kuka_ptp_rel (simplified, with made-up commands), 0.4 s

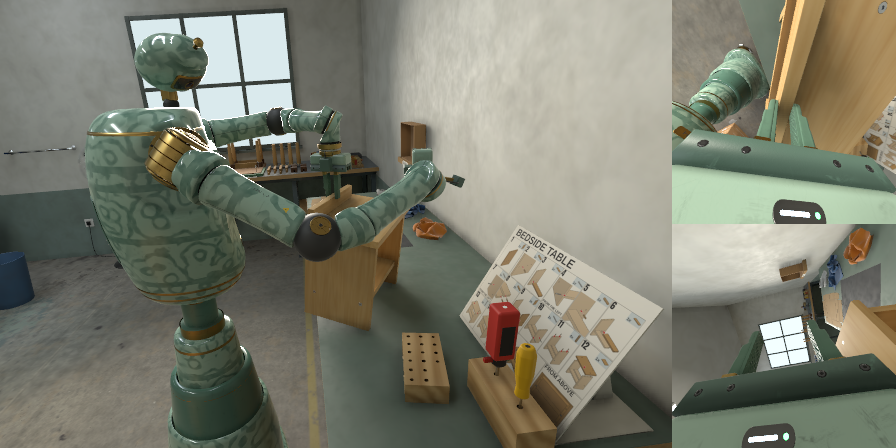R joints 53 35 -35 74 138 -53 -143, 638 -166 1247, 50 87 -1, -1 -1 -100, 62. L joints 98 9 -92 88 131 -109 -20, 430 -19 1163, 0 0 -100, 72 -70 0, 18. Torso joints 459. Base. Camera 73 -1051 1443, 31 89 -32, 93 -35 -7

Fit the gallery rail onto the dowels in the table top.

R: PTP_REL {A1 0.06, A2 -0.08, A3 -0.03, A4 -0.14, A5 0.00, A6 -0.04, A7 -0.02}
L: PTP_REL {A1 -1.06, A2 3.29, A3 -0.30, A4 5.55, A5 -1.87, A6 1.67, A7 1.43}
L: GRIP(0.0)
